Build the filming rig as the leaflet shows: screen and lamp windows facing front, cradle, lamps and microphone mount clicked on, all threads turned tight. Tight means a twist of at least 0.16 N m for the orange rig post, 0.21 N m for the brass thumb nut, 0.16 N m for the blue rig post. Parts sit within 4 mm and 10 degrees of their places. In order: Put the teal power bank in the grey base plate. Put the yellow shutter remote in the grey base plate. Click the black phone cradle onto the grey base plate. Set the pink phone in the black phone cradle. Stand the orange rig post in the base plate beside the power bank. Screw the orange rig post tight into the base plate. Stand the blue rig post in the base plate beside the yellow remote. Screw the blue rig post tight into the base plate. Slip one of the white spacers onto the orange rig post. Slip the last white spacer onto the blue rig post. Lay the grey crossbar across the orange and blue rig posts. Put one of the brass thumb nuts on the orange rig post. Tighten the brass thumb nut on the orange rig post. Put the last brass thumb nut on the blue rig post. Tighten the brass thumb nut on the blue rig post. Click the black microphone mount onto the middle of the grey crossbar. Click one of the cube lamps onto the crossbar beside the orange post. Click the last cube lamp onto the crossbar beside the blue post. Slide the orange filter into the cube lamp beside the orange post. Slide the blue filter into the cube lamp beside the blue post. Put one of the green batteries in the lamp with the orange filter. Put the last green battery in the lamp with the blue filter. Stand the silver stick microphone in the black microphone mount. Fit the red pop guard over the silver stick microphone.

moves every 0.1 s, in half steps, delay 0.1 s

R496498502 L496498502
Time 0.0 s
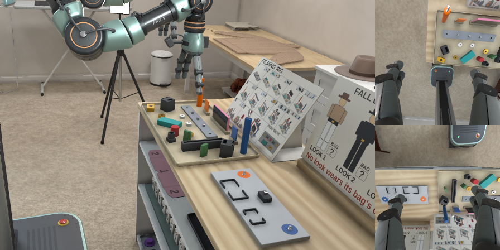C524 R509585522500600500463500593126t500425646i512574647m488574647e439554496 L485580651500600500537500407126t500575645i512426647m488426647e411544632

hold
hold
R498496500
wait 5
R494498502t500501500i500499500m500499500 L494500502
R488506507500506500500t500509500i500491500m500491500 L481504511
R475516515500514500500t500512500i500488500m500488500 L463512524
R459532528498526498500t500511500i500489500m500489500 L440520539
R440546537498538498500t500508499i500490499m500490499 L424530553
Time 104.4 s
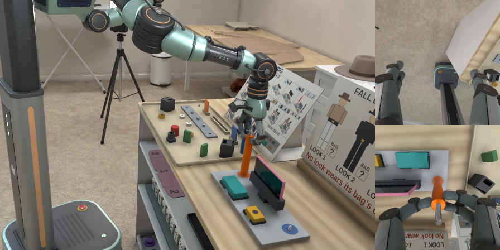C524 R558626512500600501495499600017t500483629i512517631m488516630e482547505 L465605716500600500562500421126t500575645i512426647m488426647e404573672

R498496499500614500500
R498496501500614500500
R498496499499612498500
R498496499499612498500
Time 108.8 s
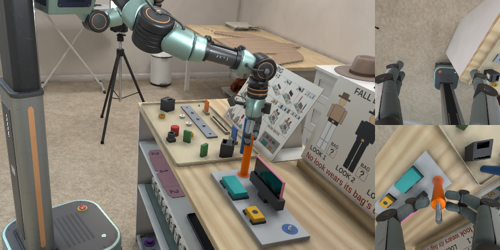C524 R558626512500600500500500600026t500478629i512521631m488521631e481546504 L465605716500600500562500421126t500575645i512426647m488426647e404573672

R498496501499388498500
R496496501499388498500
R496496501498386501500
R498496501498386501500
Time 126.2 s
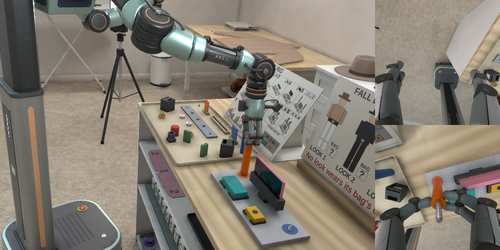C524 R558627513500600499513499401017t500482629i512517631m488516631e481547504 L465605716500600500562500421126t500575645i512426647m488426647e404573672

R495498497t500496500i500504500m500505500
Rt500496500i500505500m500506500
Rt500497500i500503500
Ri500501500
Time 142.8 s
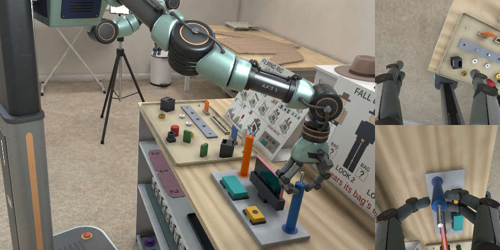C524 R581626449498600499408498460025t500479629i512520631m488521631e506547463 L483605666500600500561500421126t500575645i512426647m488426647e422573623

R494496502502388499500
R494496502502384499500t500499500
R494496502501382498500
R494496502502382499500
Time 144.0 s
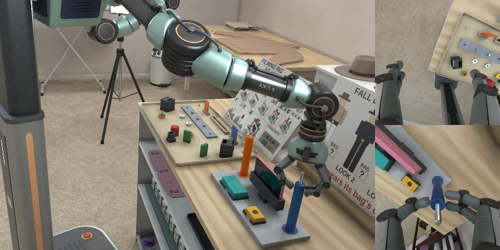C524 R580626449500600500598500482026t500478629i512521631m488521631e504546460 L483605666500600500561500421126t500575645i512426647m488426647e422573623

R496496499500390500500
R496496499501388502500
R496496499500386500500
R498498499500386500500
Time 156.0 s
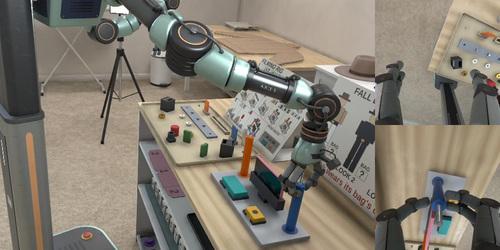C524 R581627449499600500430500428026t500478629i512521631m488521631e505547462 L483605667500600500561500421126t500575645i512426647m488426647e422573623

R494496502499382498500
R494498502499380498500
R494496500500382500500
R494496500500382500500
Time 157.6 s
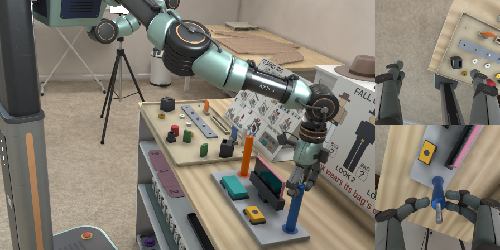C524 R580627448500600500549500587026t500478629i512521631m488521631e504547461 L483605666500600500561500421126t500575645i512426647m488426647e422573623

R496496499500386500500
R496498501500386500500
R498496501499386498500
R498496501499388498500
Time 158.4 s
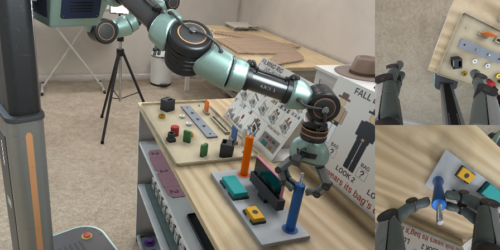C524 R581627449500600500409500542019t500482630i512518631m488518631e505547462 L483605667500600500561500421126t500575645i512426647m488426647e422573623

R496496501500472500500t500503500i500499500m500500499
Rt500500499i500498499m500498499
R496496499499500498500t500505496i500493497m500494497
Rt500510493i500489494m500489495
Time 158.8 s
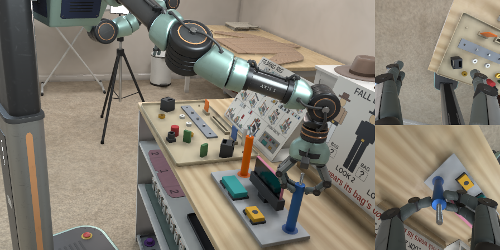C524 R581627449500600500406500535018t500482629i512517631m488517631e505547462 L483605667500600500561500421126t500575645i512426647m488426647e422573623

Rt500512492i500488493m500488494
R498496499500500500500t500513493i500488494
Rm500488495
hold
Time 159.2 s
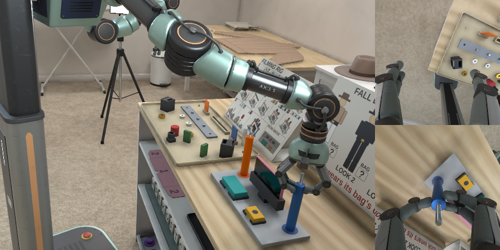C524 R581627449500600500406500535017t500483629i512517631m488517630e505547462 L483605667500600500561500421126t500575645i512426647m488426647e422573623

R498496499499512498500i500487493m500488494
R498496499499538498500
R498496499499566498500
R498496499499592498500
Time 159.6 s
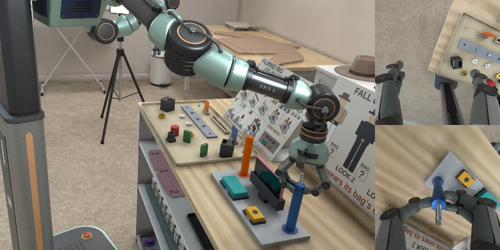C524 R581627449500600500424500565016t500483629i512517631m488517631e505547462 L483605667500600500561500421126t500575645i512426647m488426647e422573623

R498496499500606500500
R498496499500612500500
R498496499499616498500
R498496499499614498500
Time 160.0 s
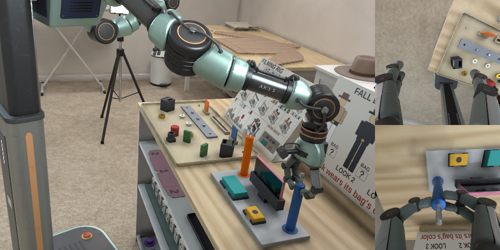C524 R581627449500600500485500599016t500483629i512517631m488517631e504547461 L483605667500600500561500421126t500575645i512426647m488426647e422573623

R498496499499616498500
R498496499500616500500
R498496499500616500500
R498496499498614501500
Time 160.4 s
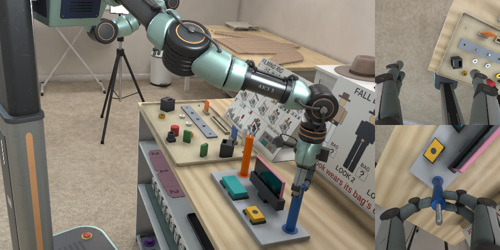C524 R580627449500600500564499577016t500483629i512517631m488517631e504547461 L483605667500600500561500421126t500575645i512426647m488426647e422573623

R498496499498614499500
R498496499499614498500
R498496499500614500500
R498496499500616500500
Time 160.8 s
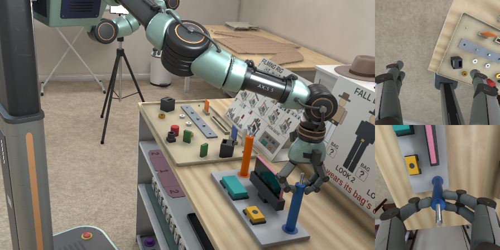C524 R580627449500600500600500505016t500483629i512517631m488516631e504547461 L483605667500600500561500421126t500575645i512426647m488426647e422573623

R498496499500616500500
R498496499500618500500
R498496499500620500500
R498496499499620498500
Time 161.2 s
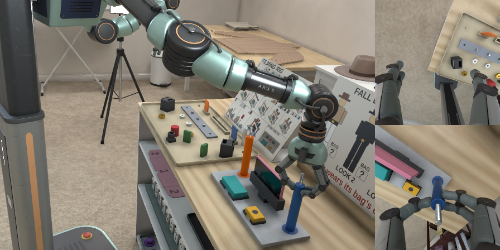C524 R580627449500600499561499421016t500483629i512516631m488516631e504547461 L483605667500600500561500421126t500575645i512426647m488426647e422573623

R498496499499622498500
R498496499500620500500
R498496499500620500500
R498496499500622500500
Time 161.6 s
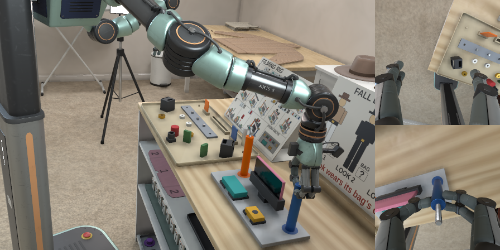C524 R580627449500600499488499401016t500483629i512516631m488516631e504547461 L483605667500600500561500421126t500575645i512426647m488426647e422573623

R498496499501618498500
R499496498501622498500
R499496498500620500500t500511494i500489494m500489495
R498496499500604500500t500505498i500495498m500495498
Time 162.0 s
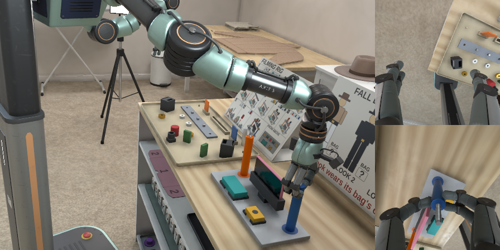C524 R581627449499600500416499445016t500483629i512516631m488516631e505547462 L483605667500600500561500421126t500575645i512426647m488426647e422573623

R498496499499584498500t500499500i500501500m500501500
R498496499499552498500t500498500i500502500m500502500
Rt500497500i500503500m500503500
R496498499500486500500t500496500i500504500m500503500
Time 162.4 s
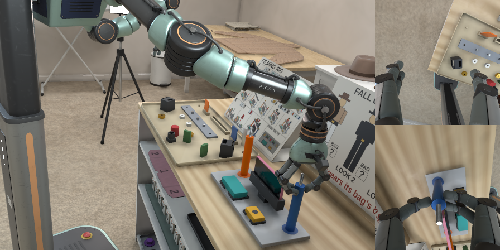C524 R581627449500600499402500482021t500481630i512518631m488519631e505547462 L483605666500600500561500421126t500575645i512426647m488426647e422573623

R496498501500454500500t500497500
R497496503500422500500t500499500
R495496504500398500500
R494496502500384500500
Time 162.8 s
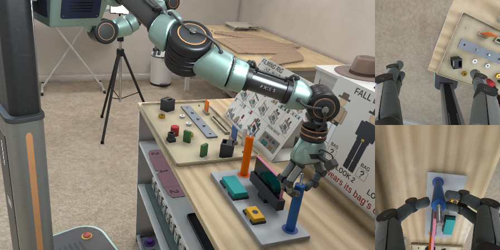C524 R581627449500600499424500436025t500478630i512521631m488521631e505547462 L483605666500600500561500421126t500575645i512426647m488426647e422573623

R494496500500382500500i500500499
R494496502500380500500
R494496502500380500500
R494496502500382500500
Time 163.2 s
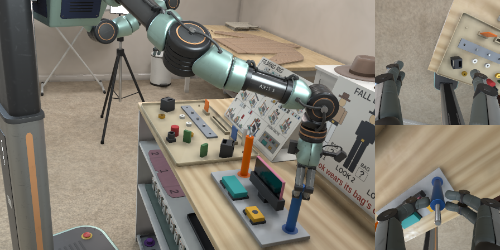C524 R581627449500600499511499401025t500478630i512521631m488521631e504547461 L483605666500600500561500421126t500575645i512426647m488426647e422573623

R494496500500380500500
R496496499500380500500
R496496499500386500500
R496498499500388500500
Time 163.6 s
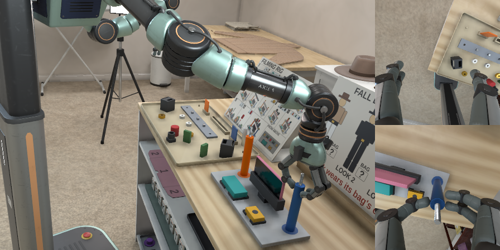C524 R580627449500600500576499435025t500478630i512521631m488521631e504547460 L483605666500600500561500421126t500575645i512426647m488426647e422573623

R496496499500386500500
R496496499498386501500
R496496499498386501500
R496496499500386500500
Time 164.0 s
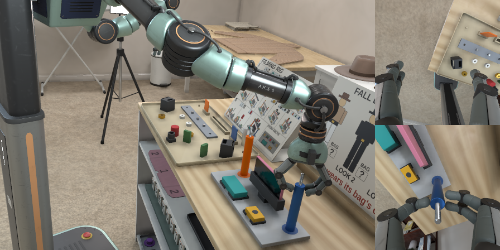C524 R580627449500600499599500515025t500478630i512521631m488521631e504547460 L483605666500600500561500421126t500575645i512426647m488426647e422573623

R496496499500386500500
R497496497500394500500t500505500i500495500m500494500
R498496499500410500500
R496498501500438500500i500495500
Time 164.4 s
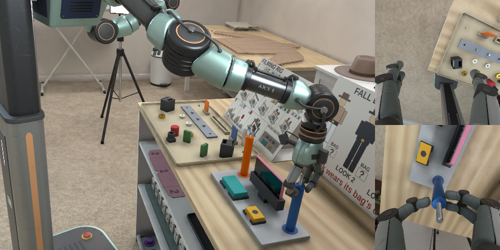C524 R581627448501600500562500579019t500482630i512519631m488517631e504547461 L483605666500600500561500421126t500575645i512426647m488426647e422573623

R496498501498468501500t500498500i500501500m500494500
Rt500502498i500496498m500497498
Rt500507495i500492496m500494496
R494498500t500513493i500489495m500491494
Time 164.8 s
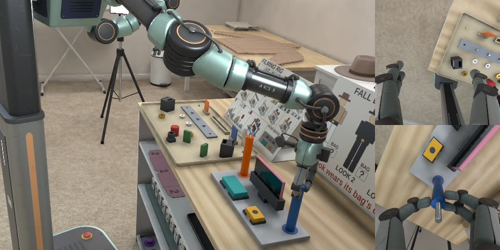C524 R581627448500600499550500587017t500482629i512518630m488515631e504547461 L483605667500600500561500421126t500575645i512426647m488426647e422573623

Rt500512493i500489495m500490494
Rt500513493i500488495m500489494
R494496500500510500500t500517490i500484492m500485492
R494496500500532500500t500520487i500481490m500482489
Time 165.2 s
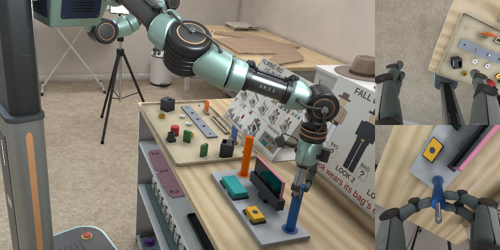C524 R581627448500600500555500584016t500483629i512518631m488515631e504547461 L483605666500600500561500421126t500575645i512426647m488426647e422574623

R494496500500560500500
R493496498500584500500i500480489
R491496498500600500500t500520486
R492496500498604501500m500481488
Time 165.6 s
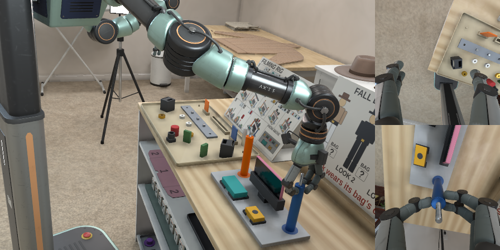C524 R580627448500600500590500543016t500483629i512518631m488515631e504547461 L483605667500600500561500421126t500575645i512426647m488426647e422574623

R494496500498606501500
R494496500500608500500
R494496500500606500500
R494496500500608500500
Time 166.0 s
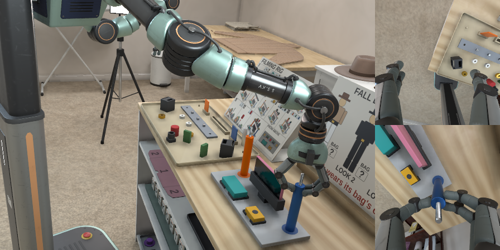C524 R580627448500600500594500466016t500483629i512518631m488515631e504547461 L483605667500600500561500421126t500575645i512426647m488426647e422574623

R494496500500608500500
R494496500500608500500
R494496500501600502500
R495496497501580502500
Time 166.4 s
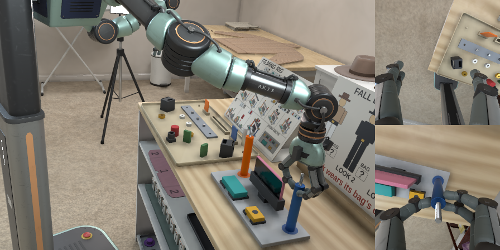C524 R580627449499600501537501407016t500483629i512518631m488515631e504547460 L483605667500600500561500421126t500575645i512426647m488426647e422573623

R495496497500566500500
R493496498500560500500
R493496498500556500500
R495496497500548500500
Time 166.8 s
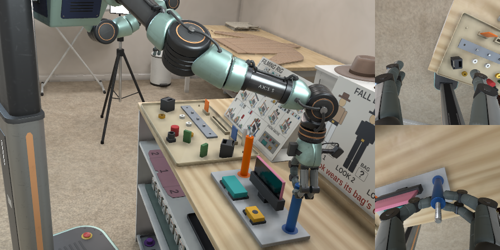C524 R580627449499600501500501400016t500483629i512518631m488515631e504547460 L483605667500600500561500421126t500575645i512426647m488426647e422574623

R493496498500534500500
R493496498500518500500
hold
hold
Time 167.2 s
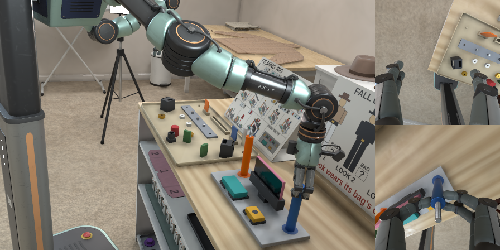C524 R580627449500600501485501401016t500483629i512518631m488514631e503547460 L483605667500600500561500421126t500575645i512426647m488426647e422574623

R495498497500510500500
R495498497500518500500
R495498497500520500500
R495498497500516500500
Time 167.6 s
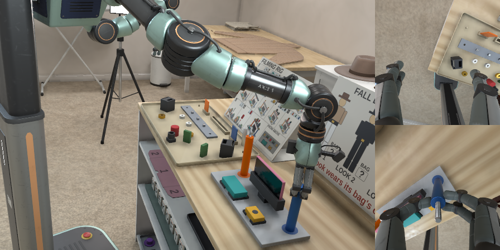C524 R580627449500600500474500403015t500483629i512518631m488513630e504547460 L483605667500600500561500421126t500575645i512426647m488426647e422574623

R497498497500510500500
Rm500484490
hold
hold
R498498499500500500500
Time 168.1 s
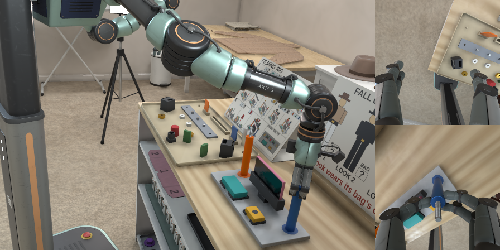C524 R579627449500600500472500404015t500483629i512518631m488512630e504547460 L483605667500600500561500421126t500575645i512426647m488426647e422573623

hold
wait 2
Rt500513492i500487494m500491495
R497498497502502499500t500502499i500497499m500498499
R497498497502504499500t500499500i500501500m500501500
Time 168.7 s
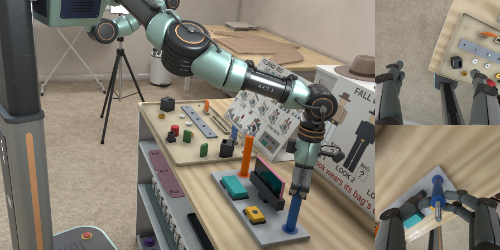C524 R579627449500600500473500404015t500483629i512518631m488512630e504547460 L483605667500600500561500421126t500575645i512426647m488426647e422573623

R497498497t500497500i500503500m500503500
Rt500497500i500505500m500505500
Rt500495500i500506500m500509500
R498496499i500502500
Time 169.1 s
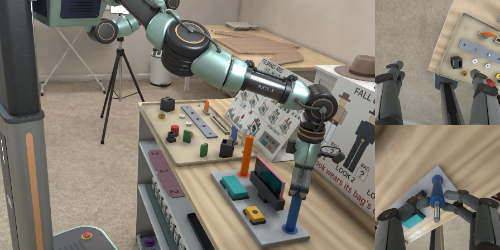C524 R579627449500600501471501404022t500479630i512521631m488515630e504547460 L483605666500600500561500421126t500575645i512426647m488426647e422573623

hold
Rt500499500
Rt500501500
hold
hold
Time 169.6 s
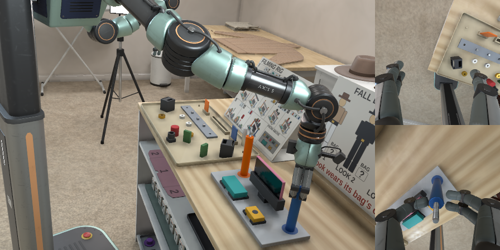C524 R580627449500600501471501404028t500477629i512522631m488521630e504547460 L483605667500600500561500421126t500575645i512426647m488426647e422573623

R496480501
R496460501
R496438499
R494426500498500499500
